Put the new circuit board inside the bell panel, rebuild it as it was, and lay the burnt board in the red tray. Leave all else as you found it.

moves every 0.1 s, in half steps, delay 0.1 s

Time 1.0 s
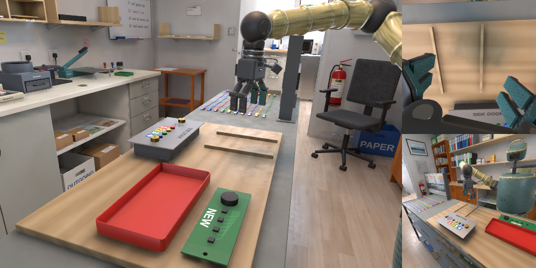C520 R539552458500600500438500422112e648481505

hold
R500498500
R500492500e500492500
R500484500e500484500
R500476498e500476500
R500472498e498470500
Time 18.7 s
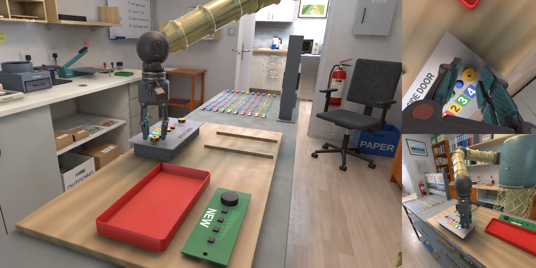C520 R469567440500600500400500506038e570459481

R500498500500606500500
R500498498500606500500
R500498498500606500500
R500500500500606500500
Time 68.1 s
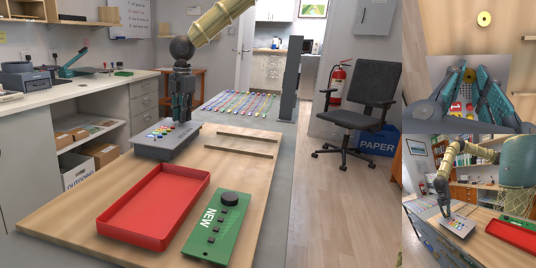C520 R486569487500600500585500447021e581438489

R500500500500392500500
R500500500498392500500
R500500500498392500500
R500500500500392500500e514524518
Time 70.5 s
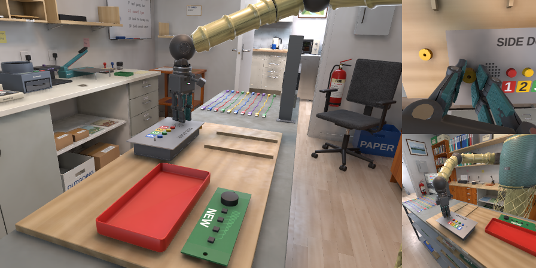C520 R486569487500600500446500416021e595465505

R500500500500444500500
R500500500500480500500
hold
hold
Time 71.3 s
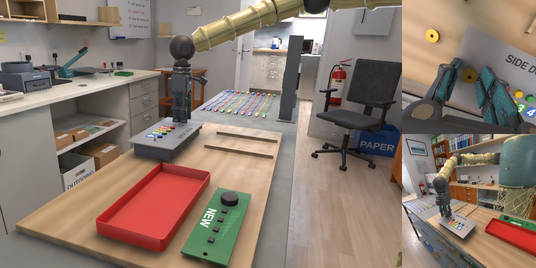C520 R486569487500600500478500402038e596466506

R500498498500510500500
R500498498500548500500
R500500498500584500500
R500500500500600500500
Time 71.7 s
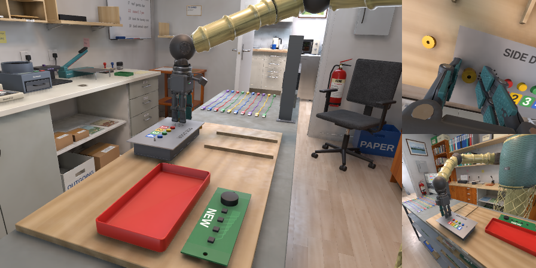C520 R486569487500600500455500411038e595466506

R500498500500602500500
R500498498500604500500
R502500498500604500500
R502500500500602500500e491482494
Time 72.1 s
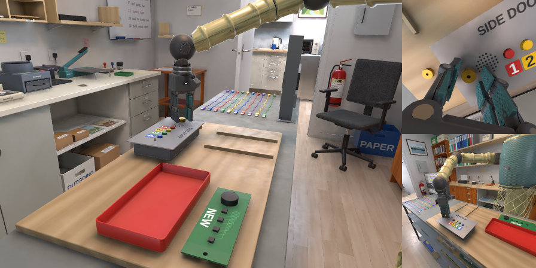C520 R486569487500600499406500467038e595464505

R500498500500602500500
R500498500500602500500
R500500500500602500500
R500500500500604500500
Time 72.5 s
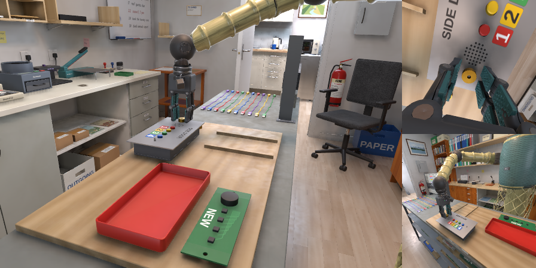C520 R486569487500600500409500541038e593460504

R500498498500604500500
R500500498500604500500
R500500498500602500500
R500500500500602500500
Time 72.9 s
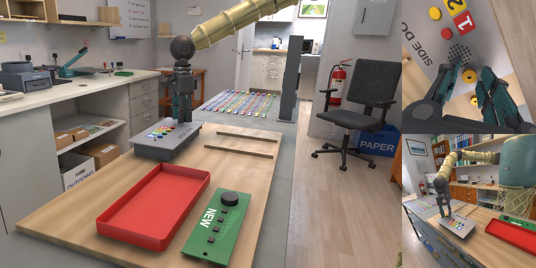C520 R486569487500600500464500593038e592456502

R500498500500602500500
R500498500500602500500
R500500500500604500500e487476486
R500500500500604500500
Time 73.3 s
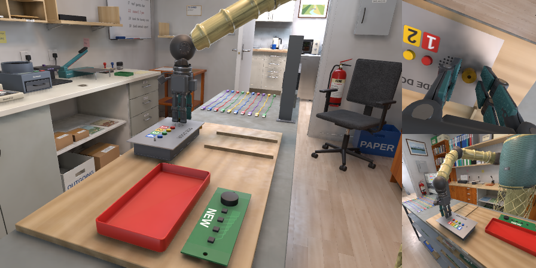C520 R486569487500600499539500592038e590453500

R500498498500606500500
R502500498500608500500
R500500500500608500500
R498498500500608500500
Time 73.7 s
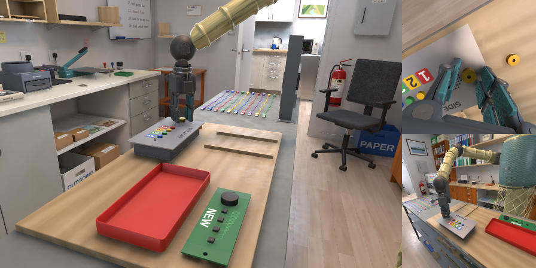C520 R486569487500600500593500536038e587447497

R500498500500608500500e481468475
R500498498500608500500
R500498498500608500500
R502500500500608500500
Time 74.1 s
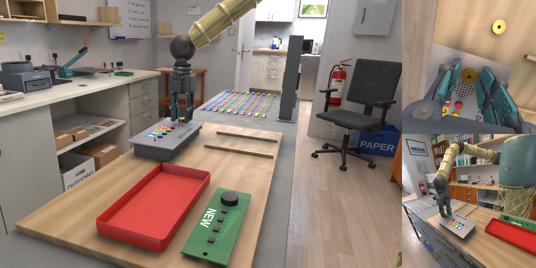C520 R486569487500600500591500458038e584441492

R500500500500608500500
R500500500500594498500
R500498500500554500500
R500498500
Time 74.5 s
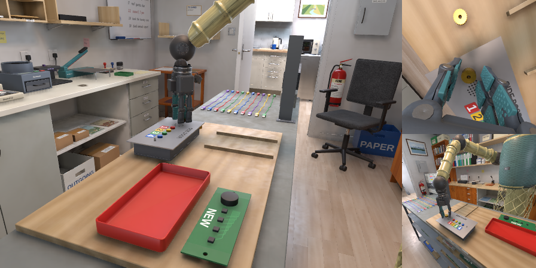C520 R486569487500600500540500408038e579436486

hold
hold
R500500498500500498480
R500500498500492498500
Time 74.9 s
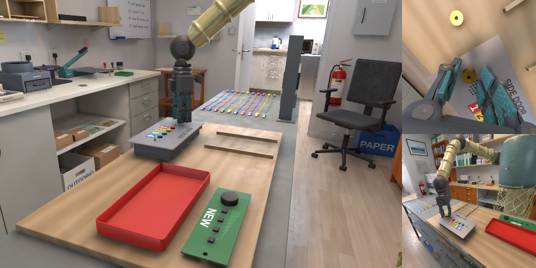C520 R486569487500600500537500407038e579435486

R500500500502454500500
R502498502502414500500
R500498500500396500500
R500498500500392500500e519524527
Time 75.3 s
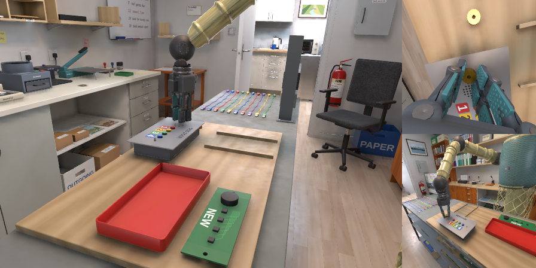C520 R486569487501600501572500431022e581438488

R500498500500392500495
R500498500500392500500
R500500500500392500500
R500500500500392500500
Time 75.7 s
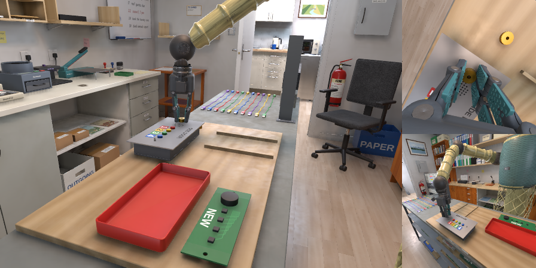C520 R486569487500600501600500505022e585443494

R500498500500392500500
R500498500500394500500
R500498500500394500500
R500498500500396500500
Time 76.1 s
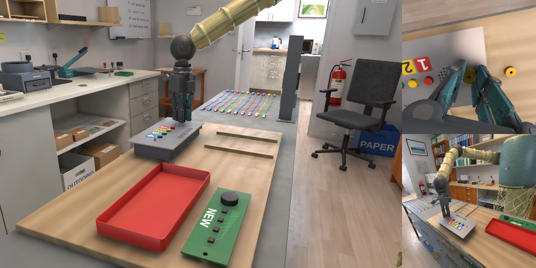C520 R486569487499600500566500575022e589449498

R500498500500396500500
R500500500500396498500
R500500500500396498500
R500500500500398500500
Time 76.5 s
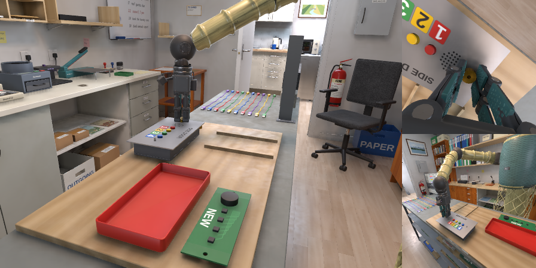C520 R486569487500600500493500600022e591454501

R500500500500398500500
R500500500500398500500
R500500500500398500500
R500500500500396500500
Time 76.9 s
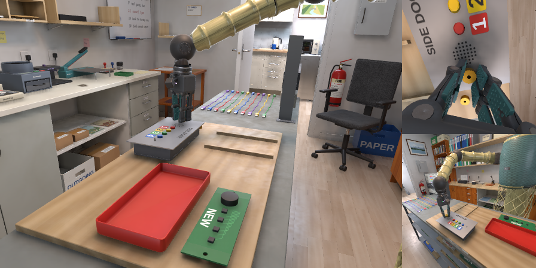C520 R486569487500600499426500568021e593459503

R500500500500396500500
R500498500500398500500
R500498500500396500500
R500498500500396500500
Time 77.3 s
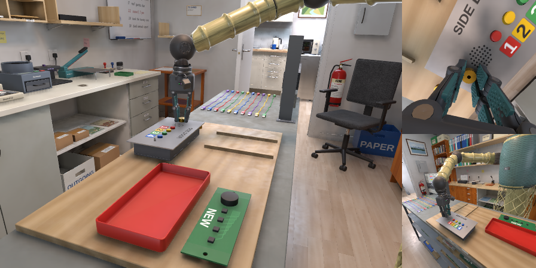C520 R486569487500600499400500497021e594462504

R500498500500396500500
R500498500500398500500
R500498500500398500500
R500498500500398500500
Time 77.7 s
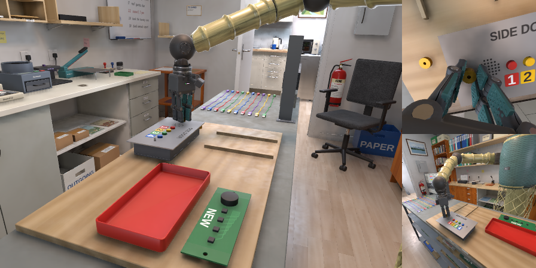C520 R486569487501600499431500428021e595465505

R500498500500406500500
R500498500500444500500
R500498500500482500500
hold
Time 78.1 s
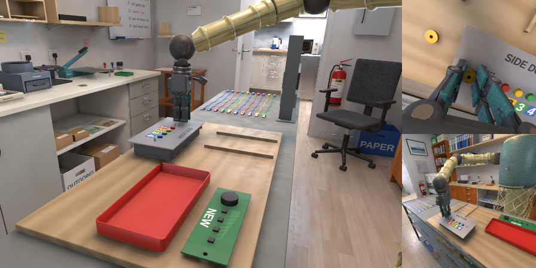C520 R486568487501600499477500403021e596467506

R500498500500500500500
hold
R500498500500500500516
R500498498
hold
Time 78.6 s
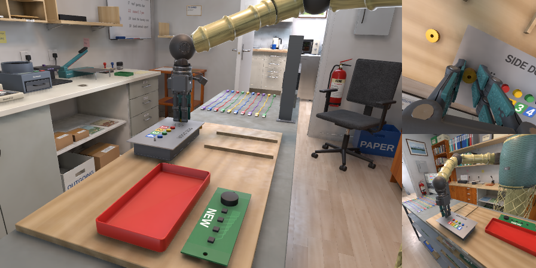C520 R486568487501600500478500402031e596467506

hold
R500500498500512500500
R500500498500550500500
R500500498500586500500
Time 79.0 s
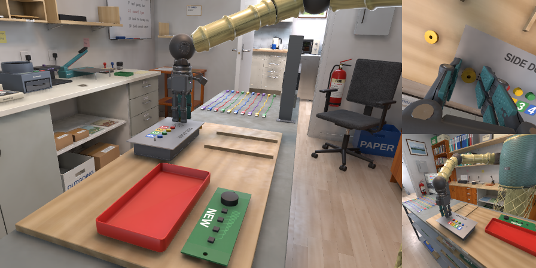C520 R486568487501600499470500405038e596467506

R500500500500602500500
R500500500500606500500
R500500500500606500500
R500500498500606500500
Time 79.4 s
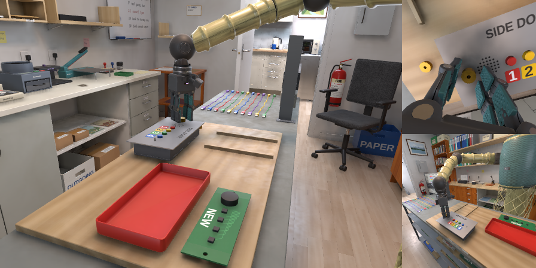C520 R486568487500600499413500451038e595465505

R502500498500604500500e495480495
R500498500500604500500
R500498500500606500500
R500500500500606500500
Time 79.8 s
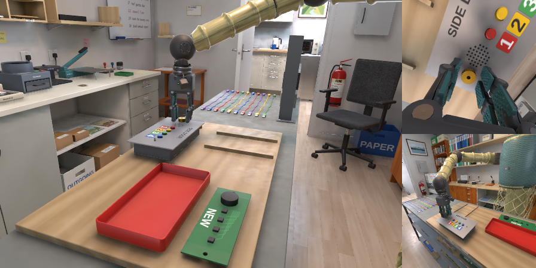C520 R486568487500600499404500528038e594461504

R500500500500606500500
R500498500500606500500
R500498498500606500500
R500500498500604500500
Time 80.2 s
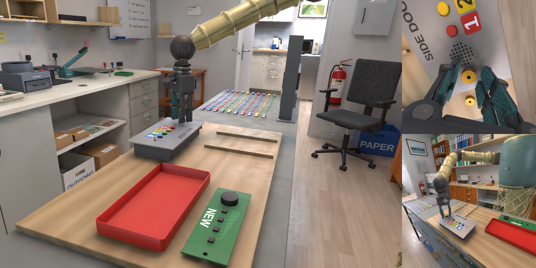C520 R486569487500600500453500588038e592457503

R500500500500604500500
R502500502500606500500
R500498500500606500500e487474486
R500498498500606500500
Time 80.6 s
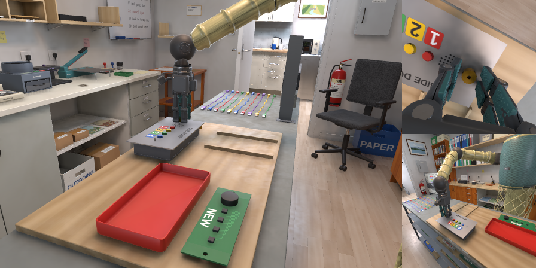C520 R486569487500600500529500596038e591454501

R500498498500606500500
R500500500500606500500
R500500500500604500500
R500498500500606500500
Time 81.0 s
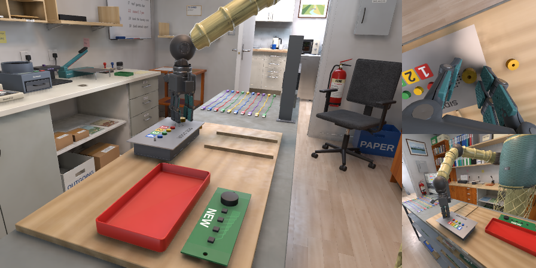C520 R486569487500600500589500546038e588449498

R500498498500606500500
R502500498500606500500e481470475
R500500500500604500500
R500498500500596500500
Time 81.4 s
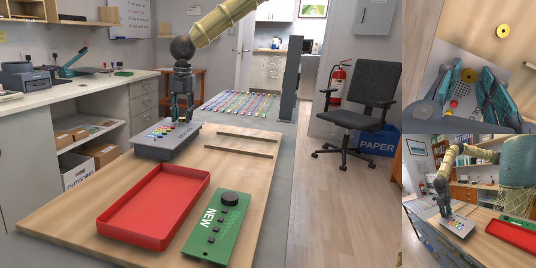C520 R486569487500600500595500470038e585443494

R500498498500558498500
R500498500
R500500500502502500500
hold
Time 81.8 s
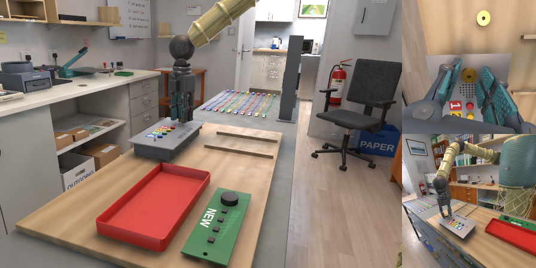C520 R486569487501600500579499438038e582440490

hold
hold
R500500500498500500481
hold
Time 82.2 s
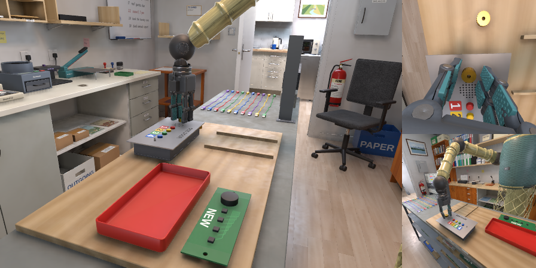C520 R486569487501600500579500438038e582439490

R500500500498492500500
R500498498498456500500
R499498496500418500500
R500498498500400500495
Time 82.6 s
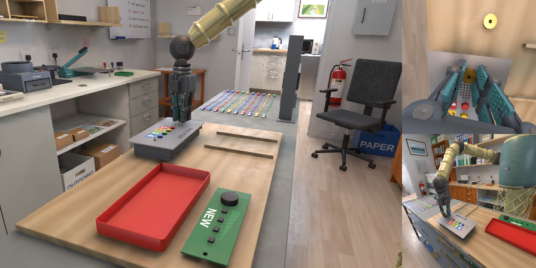C520 R486569487501600499590499457021e583441492

R500498498498396500500
R500498498498394500500
R500498498500394500500
R500498498500396500500
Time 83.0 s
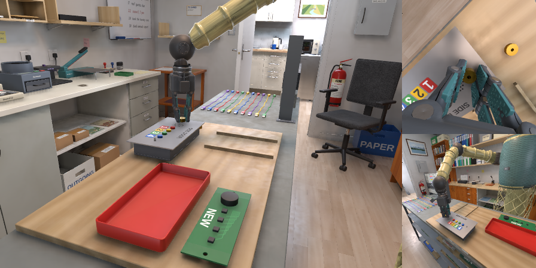C520 R486569487501600500595499532021e587447496

R500498498498396500500
R500500498498396500500
R500500498500396500500e508516509
R500500498500396500500
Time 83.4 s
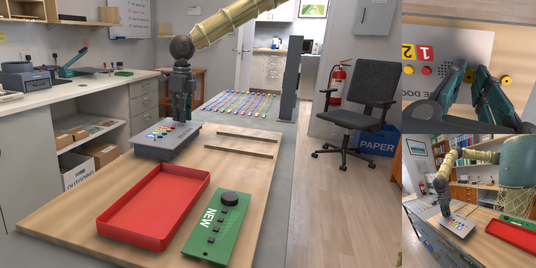C520 R486569487501600500545500590021e589452500

R500500498500396500500
R500500498500396500500
R500500498500396500500
R500500498500396500500
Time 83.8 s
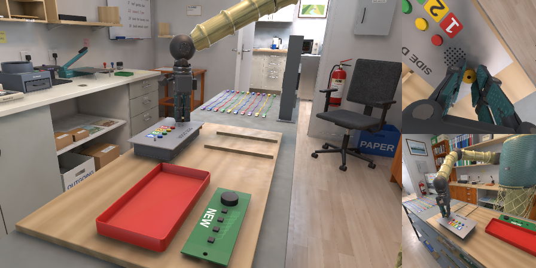C520 R486569487500600500469500595021e591456502

R500500498500396500500
R500500498500396500500
R500500498500396498500
R500498498500396498500
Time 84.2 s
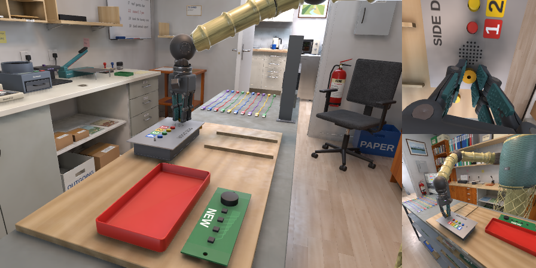C520 R486569487500600500411500546021e593459503

R500500498500396500500
R500500498500396500500
R500500498500396500500
R500498498500396500500
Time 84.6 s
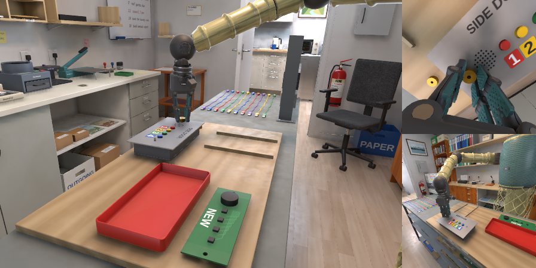C520 R486569487500600500404500470021e594463505

R500498498500396500500
R500500498500396500500
R500500498500402500500
R500500498500440500500
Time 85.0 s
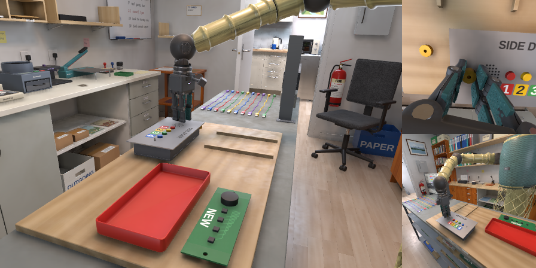C520 R486568487500600500453500412021e596465506

R500498498500478500500
hold
hold
R500492498
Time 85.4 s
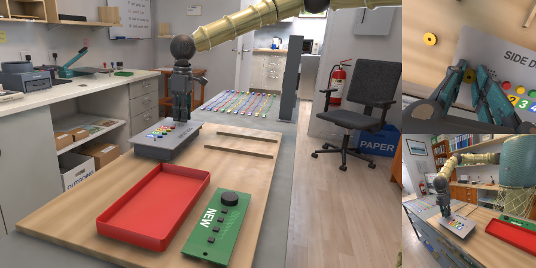C520 R486568487500600500470500405021e596466506

R500486498
hold
hold
hold
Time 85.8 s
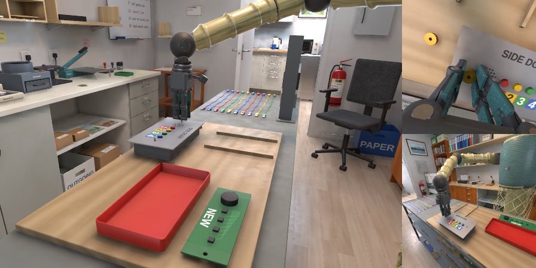C520 R486567487500600500469500405021e596465506

R499488506500518500500
R501476514500540500500
R501478536500560500500
R501492561500574500500
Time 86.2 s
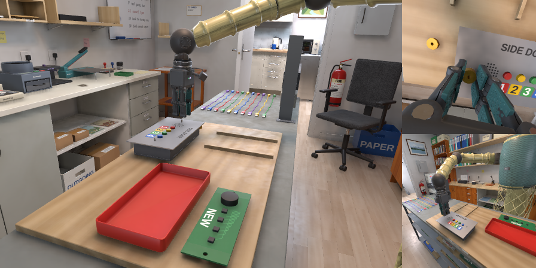C520 R486564489499600500451500413021e597463506

R501500581498586500500
R502506587498594500500
R502516577500596500500
R501530557502592500500
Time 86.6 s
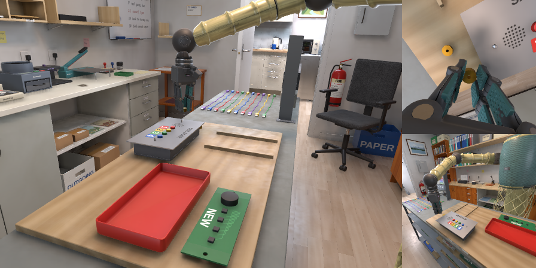C520 R486564506500600499408499461021e598464508

R500550531502586500500
R500562510500578500500
R500554500500558502500
R502538500500538502500
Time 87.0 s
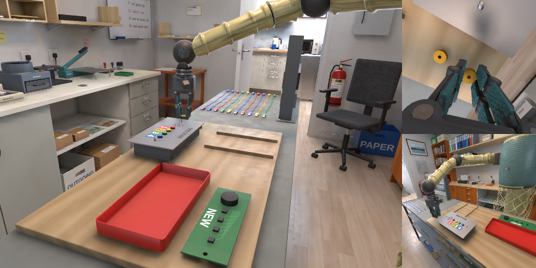C520 R486575512500600499402500521021e596469506

R502528498500520500500
R500522498
R498514498
hold
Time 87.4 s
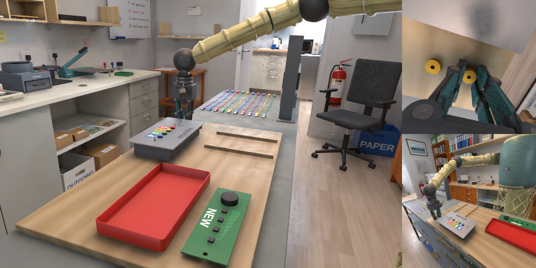C520 R486581512500600499406500534021e595473505

hold
R502500498500500500517
hold
hold
